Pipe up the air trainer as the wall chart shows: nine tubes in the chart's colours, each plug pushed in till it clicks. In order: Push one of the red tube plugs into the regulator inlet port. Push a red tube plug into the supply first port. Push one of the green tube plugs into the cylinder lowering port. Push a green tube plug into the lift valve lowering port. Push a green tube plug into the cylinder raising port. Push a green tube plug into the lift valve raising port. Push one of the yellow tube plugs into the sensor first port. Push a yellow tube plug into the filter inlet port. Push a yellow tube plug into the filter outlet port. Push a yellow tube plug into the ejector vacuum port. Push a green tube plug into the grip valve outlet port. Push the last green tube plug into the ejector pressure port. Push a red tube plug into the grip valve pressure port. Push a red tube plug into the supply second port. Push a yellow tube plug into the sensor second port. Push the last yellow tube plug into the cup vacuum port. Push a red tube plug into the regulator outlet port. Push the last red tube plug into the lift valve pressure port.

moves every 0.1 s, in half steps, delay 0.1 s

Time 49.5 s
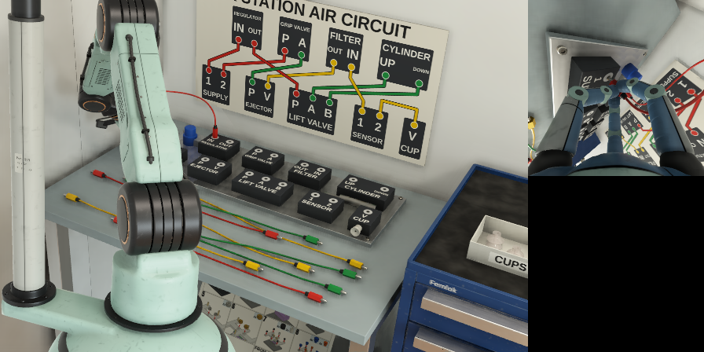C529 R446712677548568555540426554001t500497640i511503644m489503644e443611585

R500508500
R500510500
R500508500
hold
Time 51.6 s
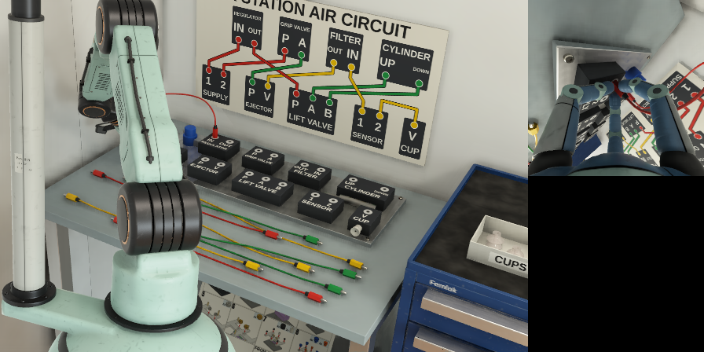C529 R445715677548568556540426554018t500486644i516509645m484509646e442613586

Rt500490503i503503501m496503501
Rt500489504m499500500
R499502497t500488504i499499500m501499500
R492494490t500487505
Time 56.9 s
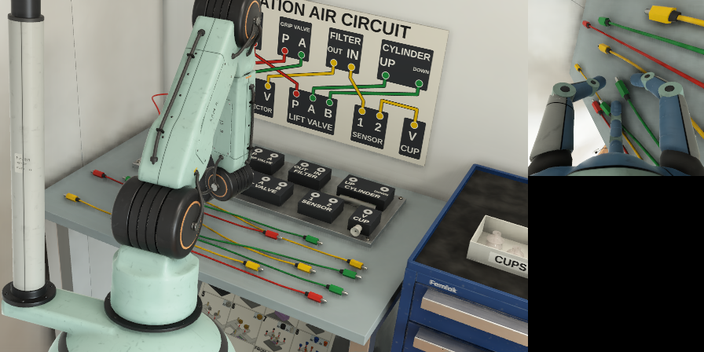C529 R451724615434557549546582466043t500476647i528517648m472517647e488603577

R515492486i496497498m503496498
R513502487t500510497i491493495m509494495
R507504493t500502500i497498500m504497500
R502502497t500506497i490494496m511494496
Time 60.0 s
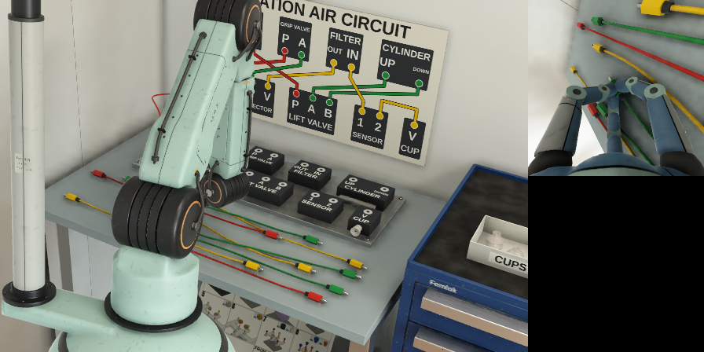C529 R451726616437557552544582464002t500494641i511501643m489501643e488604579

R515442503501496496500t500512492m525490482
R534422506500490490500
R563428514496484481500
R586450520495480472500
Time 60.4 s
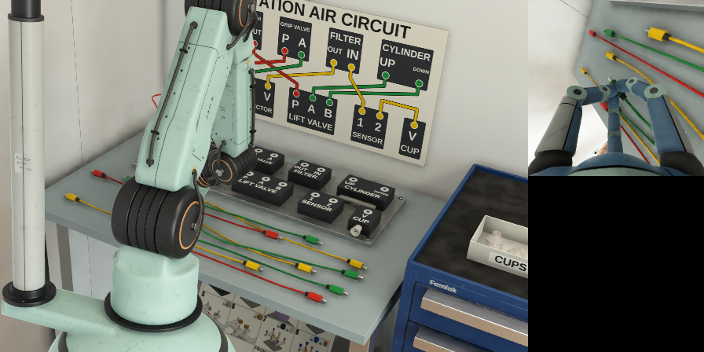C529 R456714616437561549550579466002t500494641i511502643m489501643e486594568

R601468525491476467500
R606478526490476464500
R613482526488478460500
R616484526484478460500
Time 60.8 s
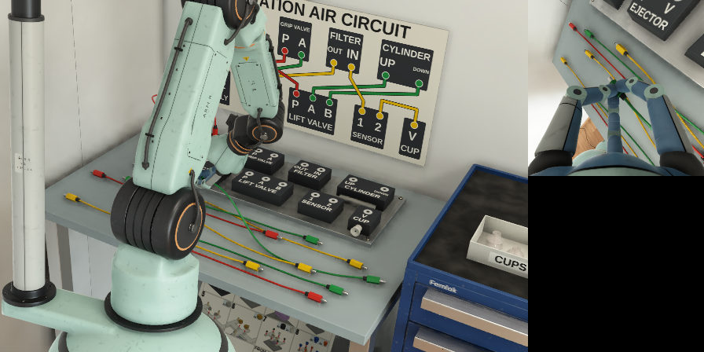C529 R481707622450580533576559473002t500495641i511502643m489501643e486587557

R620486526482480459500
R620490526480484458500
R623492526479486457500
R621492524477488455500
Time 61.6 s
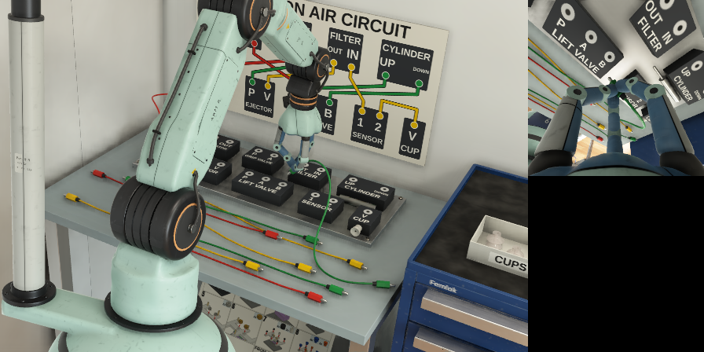C529 R536702631507600497598493479002t500495641i511502643m489501643e493597569

R618496525477504448500
R617500524478506447500
R616504521479508445500
R614510522482508444500
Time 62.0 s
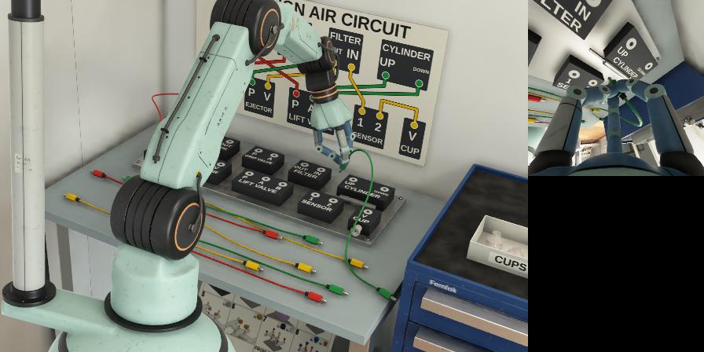C529 R559701636538591483589459479002t500495641i511502643m489501643e497605576

R597522518488506451500
R577534511491504460500
R547536503494502477500
R518534498
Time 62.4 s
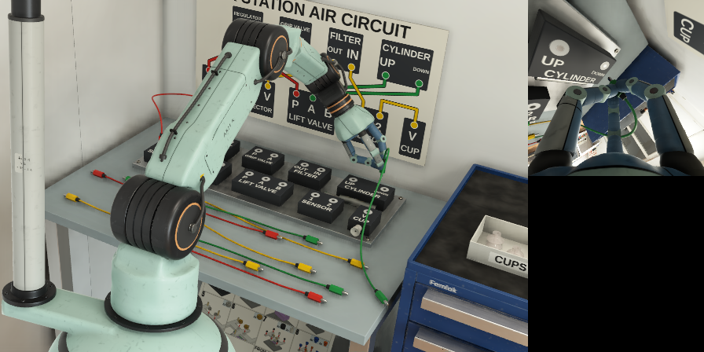C529 R580706639563573473570431479002t500495641i511502643m489501643e502623587

R504524498499500497500
R501514498
R500508500
hold
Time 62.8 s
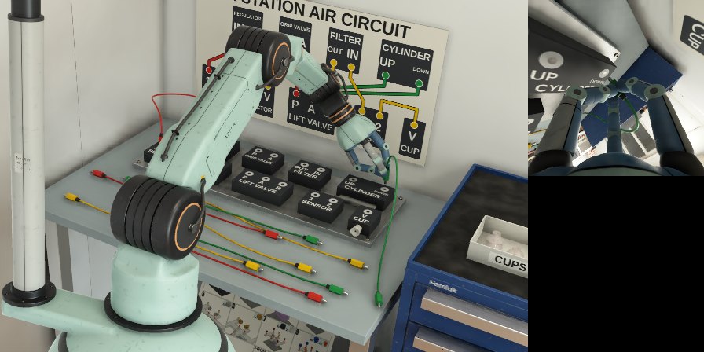C529 R581709638564572473569431479002t500495641i511502643m489501643e503625588

hold
hold
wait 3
R499506497
R501512496498500499500
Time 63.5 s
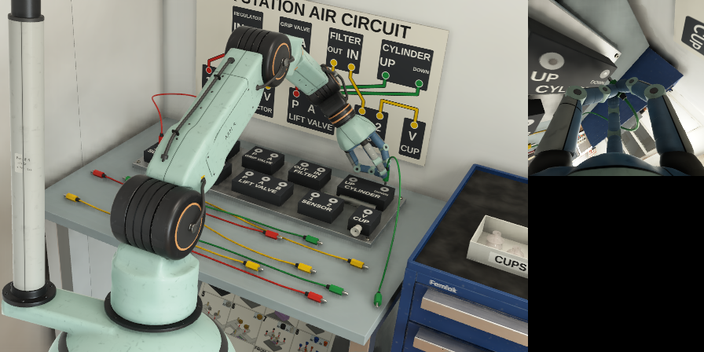C529 R581709638564572473569431479002t500495641i511502643m489501643e503625588

R501514496
R500512500
R500512500
R500512500
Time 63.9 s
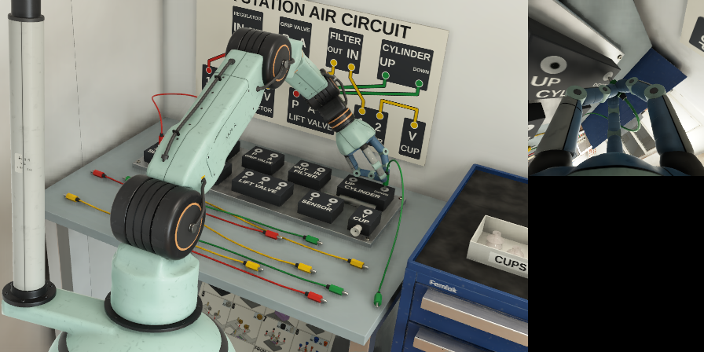C529 R581712638565571472568430479002t500495641i511502643m489501643e503626589

hold
hold
hold
hold
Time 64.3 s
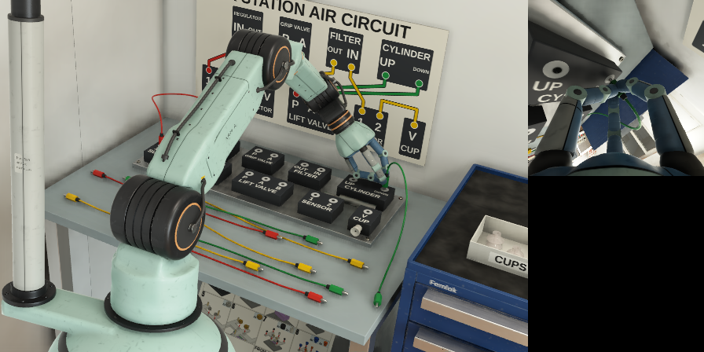C529 R581713638565571473568430479002t500495641i511502643m489502643e503626589

R500510500
R500514500
R500518500
R498520499
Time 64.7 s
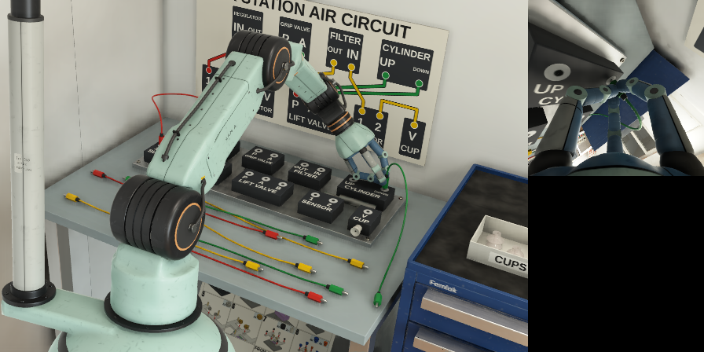C529 R581714638565571473568430479001t500496640i511503644m489502644e504627589

R498520499
R500520500
R500516500
R500512500t500508495
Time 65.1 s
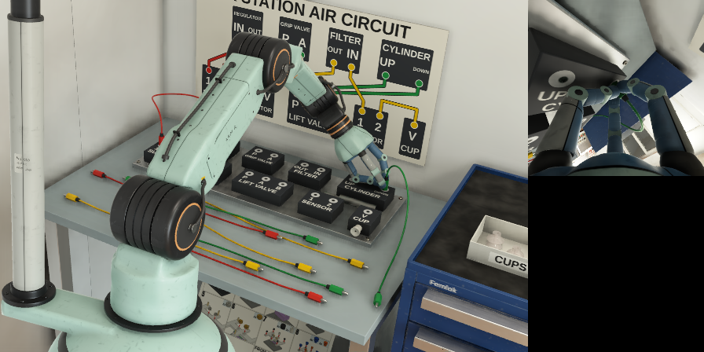C529 R581716638565571473568430479000t500498639i510504644m489503644e504628590

hold
hold
R500506500t500505497i478489484m523490484
R500500500t500496502i489495493m511497493
R500496500t500484506i503504501m497505501
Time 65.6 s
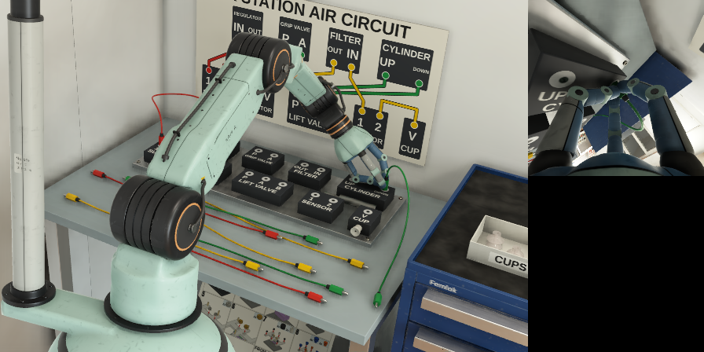C529 R581716638565571473568430479000t500498639i510504644m489503644e504628590

R500492500t500481507i509507503m492508503
Ri510509503m491510503
Rt500490503i510508503m491510503
Rt500492503i504503501m496505501
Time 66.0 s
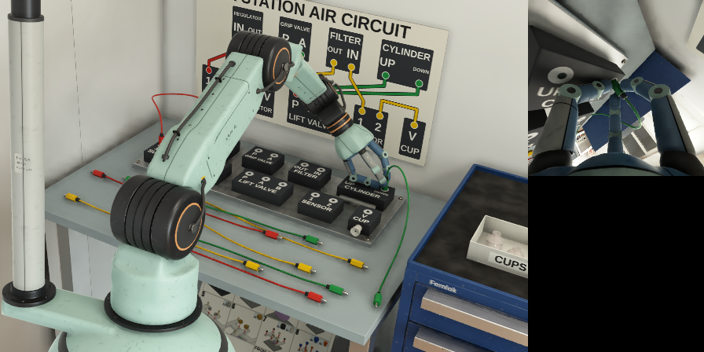C529 R580714638565571473568430479020t500484645i516509646m483508646e504627589

Rt500491503i501500500m499500500
R497502501t500491503i499499500m501498500
R488492504t500490503
R475476512t500490503i499499500
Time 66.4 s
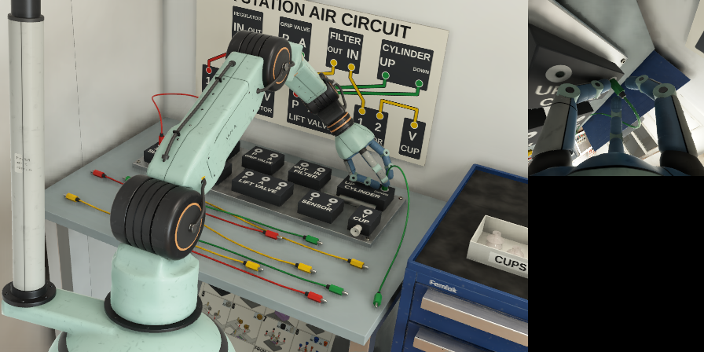C529 R581714638565571473568430479027t500482645i520512647m480512647e504627589

R454452522t500492503
R437432522496498502500t500501500
R440432496481490514500t500504499
R454446461465480527500t500505498
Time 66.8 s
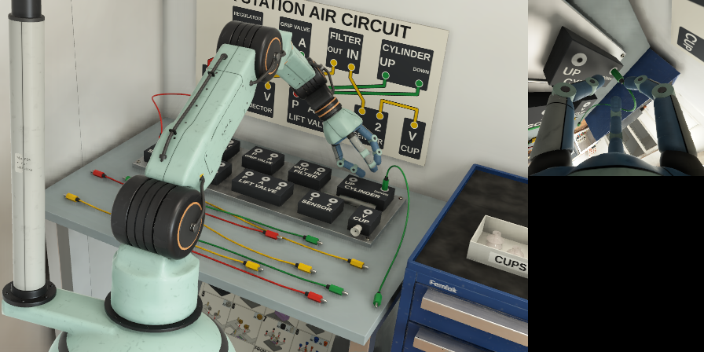C529 R571704642564571473569430481032t500472648i519511647m480511647e498621589

R474468439456476533500t500504499
R489486427452474538500
R500500425455474542500t500501500
R504504420456474543500
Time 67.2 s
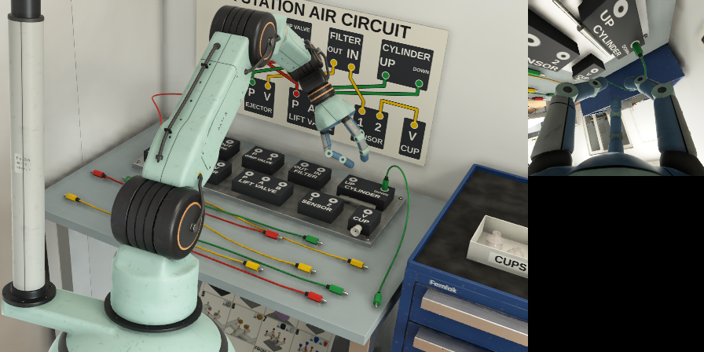C529 R564697628552575459585450517028t500478647i519511647m480511647e497613583

R506506417460474545500
R509508416460474548500
R509514419465474548500
R509516419466474550500
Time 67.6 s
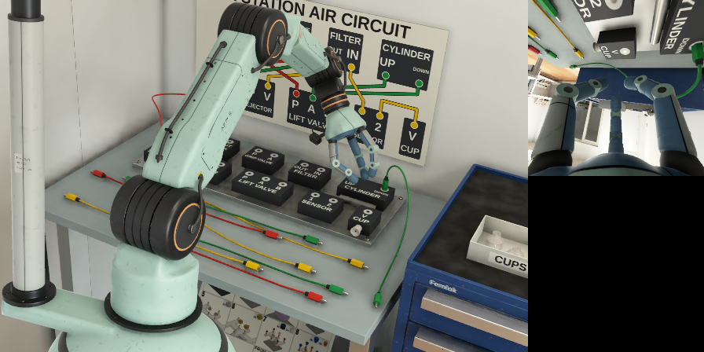C529 R565698612538575447589485542029t500478647i519511647m480511647e501611580

R509516416468474551500
R510516417471474553500
R510520415473474554500
R510522417476476554500
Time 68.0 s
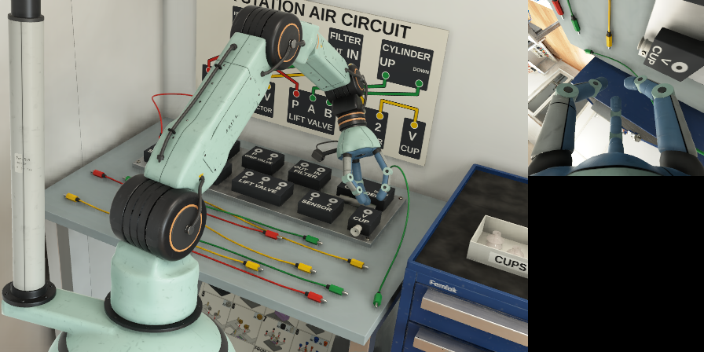C529 R567702591520572433573535559029t500478647i519511647m480511647e509612575

R509524416477476555500
R508528414479476559500
R509534412482478558500
R510538410483478556500
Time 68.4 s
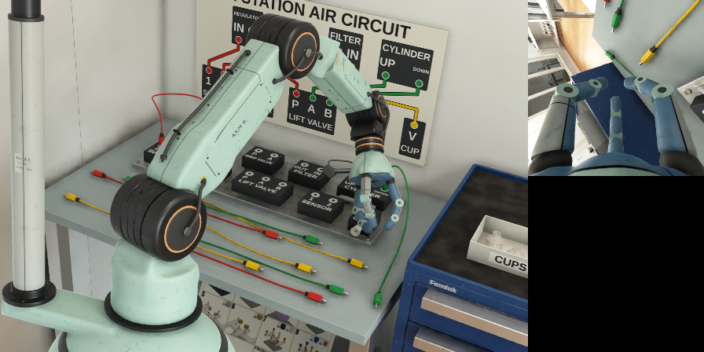C529 R568707574506566425544566561029t500478647i519511647m480511647e515614573

R506544417489480548500
R503548432492486536500
R499544451495492521500
R499534473
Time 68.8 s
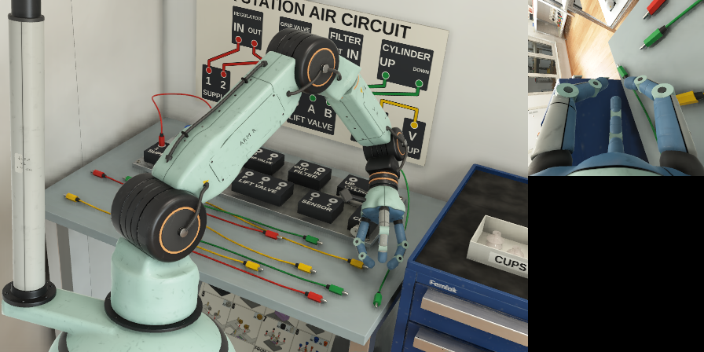C529 R569716556494558419509581558029t500478647i519511647m480511647e523620570

R499520487
hold
hold
hold
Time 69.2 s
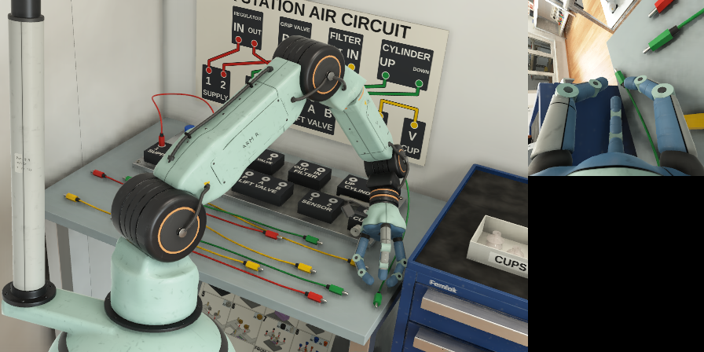C529 R569721552493558418505582557029t500478647i519511647m480511647e525622570

R496508488500506500500
R492514476500510500500
R494518474500508500500
R493520478
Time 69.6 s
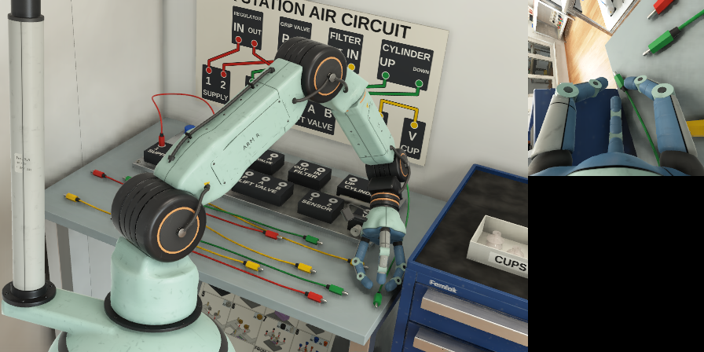C529 R568723549489558419508582557029t500478647i519511647m480511647e527623568

R495518487500502500500
R499514494t500505500i495498500m505497500
R500512500m505498500
R500514500t500505500i495499500m505499500
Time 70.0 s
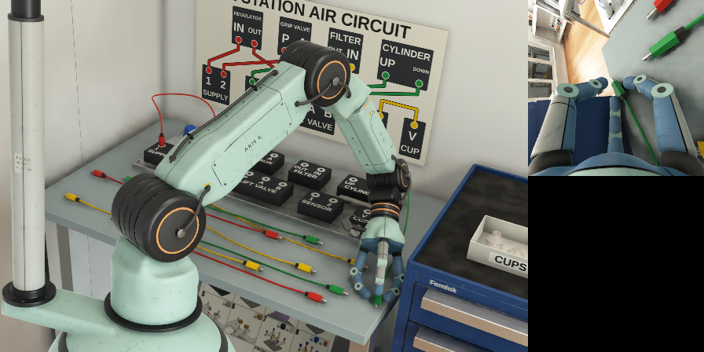C529 R568726547488557419509582557023t500480647i518508646m482507646e528624568

Rt500505500i495500501m505501501
Rt500506498i493500498m508500498
Rt500513494i484496492m516496492
Rt500519488i475491483m525490482
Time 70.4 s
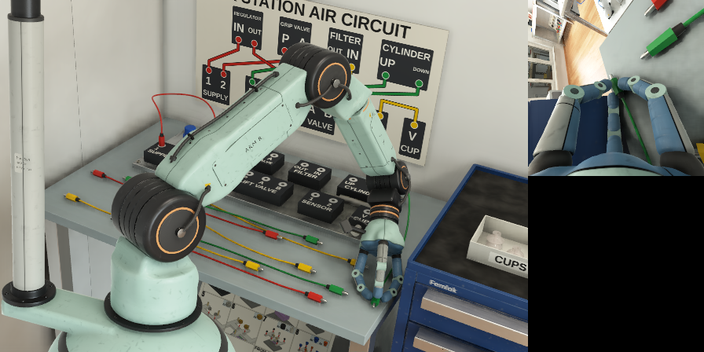C529 R568727547488557419509582557013t500486647i514503646m486503646e528625568

Rt500519487i472489479m529489478
Rt500516490i474490482m526492482
Ri474490482m526492483
Rt500515491i473490480m527492481
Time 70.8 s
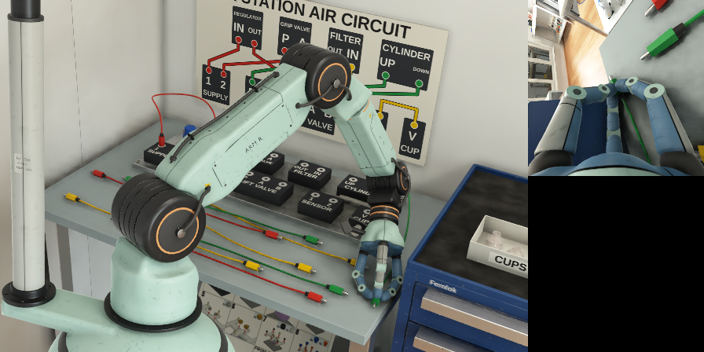C529 R567727547488557419509582557003t500493642i511501644m489500643e528625568

hold
hold
R500488500
R501468503501500498500
R500444524506500492500
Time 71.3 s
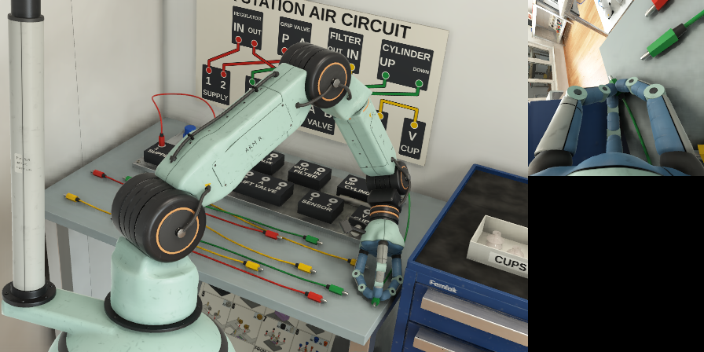C529 R567726547488558419509582557002t500494642i511502644m490500644e528624568

R496426553510502482500i473489480m527490480
R484430581513510467500
R472440602512520455500
R462452605512526447500
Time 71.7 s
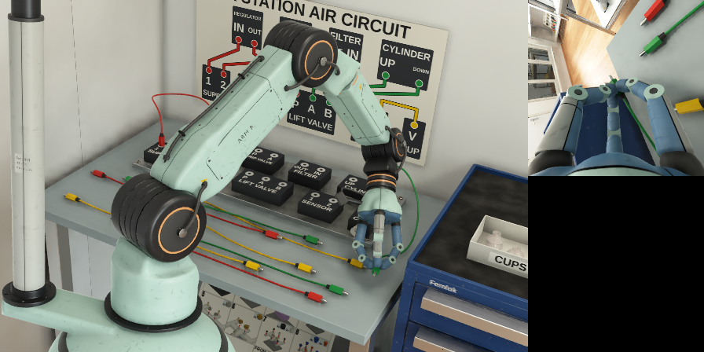C529 R566713557495564424522576562002t500494642i511502644m490500644e519613568

R457464599510530446500
R454470592510532446500
R454476589510534446500
R450480587513536446500
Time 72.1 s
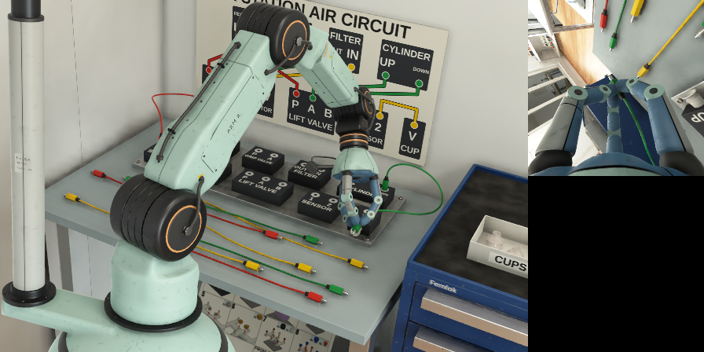C529 R556703582508571430566549557002t500494642i511502644m490500644e505607574

R451484583514536447500
R450486580516536448500
R452488578516534448500
R452490578518534449500
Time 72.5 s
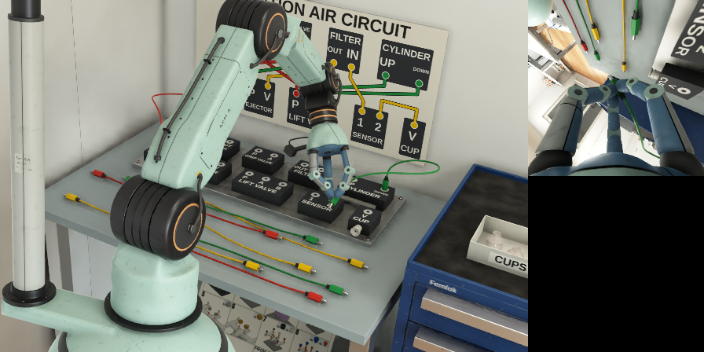C529 R545700600519573434592511539002t500494642i511502644m490500644e496608579

R449492579520536449500
R452494574521534451500
R453498572522534450500
R453502572524536451500
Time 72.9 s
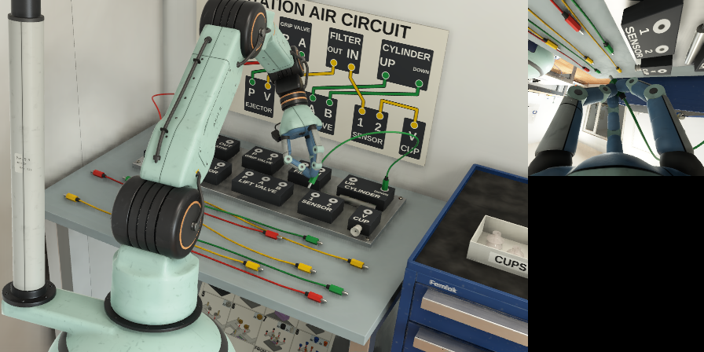C529 R536698615529573439596475516002t500494642i511502644m490500644e490610583

R455504569527534453500
R457510567530534453500
R460516562530532455500
R470526552526528462500
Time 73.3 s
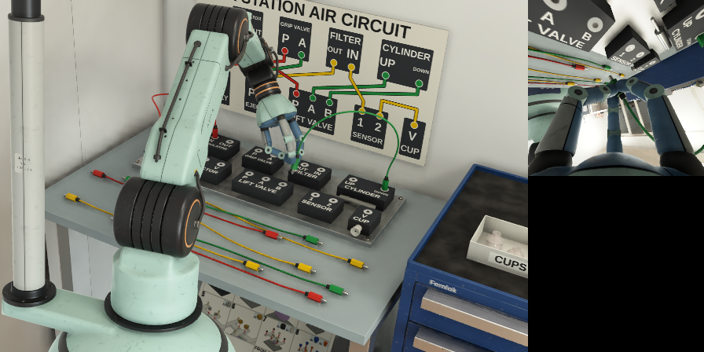C529 R526699631540573444580442483002t500494642i511502644m490500644e483616590

R476536539523524470500
R489538519514514483500
R501532503
R502522497501500498500
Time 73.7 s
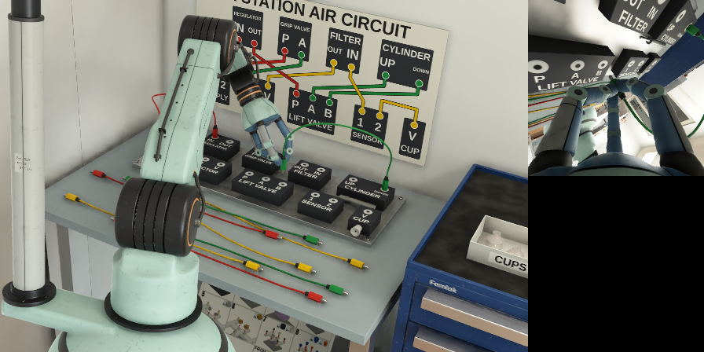C529 R521707640547571448560431460002t500494642i511502644m490500644e479624596

R502512497
hold
R501502498
hold
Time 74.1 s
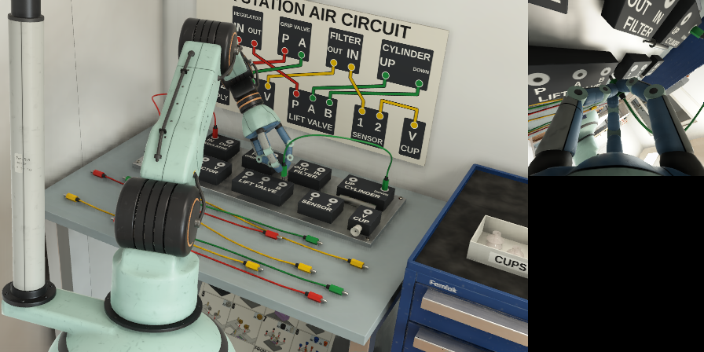C529 R521709639548571449560431460002t500494642i511502644m490500644e479624596

hold
hold
hold
R500506500498496503500
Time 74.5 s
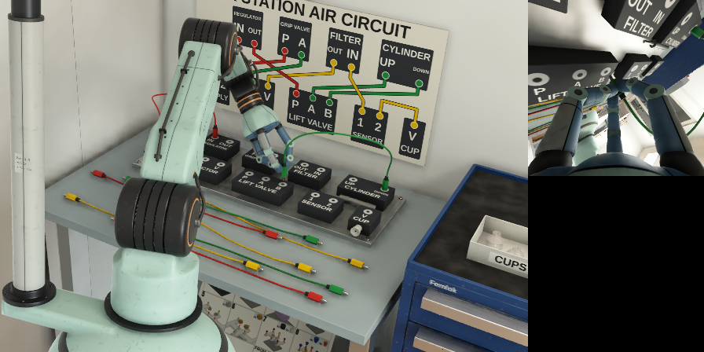C529 R521709639548571449560431460002t500494642i511502644m490500644e479624596

R499510497497492505500
R499512497498494503500
R501510498
R500512500
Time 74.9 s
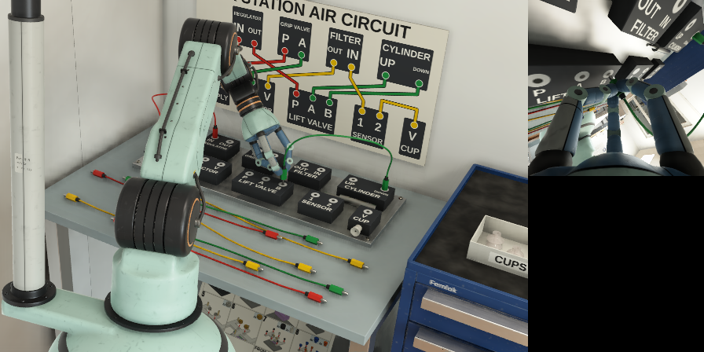C529 R521711639548572449563432463002t500494642i511502644m490500644e479624596

R500512500
hold
hold
hold
